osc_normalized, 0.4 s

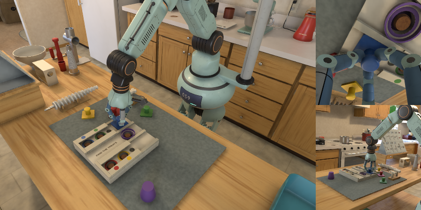R 523 -25 64, 5 -11 -99, 100 4 5, 19, tips 0 -16 146, 17 10 146, -15 9 146. Base. Camera 893 508 626, -59 -53 -61, -68 73 3

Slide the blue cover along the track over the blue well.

[0.016, 0.003, 0.002, 0.000, 0.000, 0.000, 0.69, 0.000, -0.020, 0.006, 0.029, 0.019, 0.010, -0.029, 0.017, 0.010, 0.000, 0.000, 0.000]
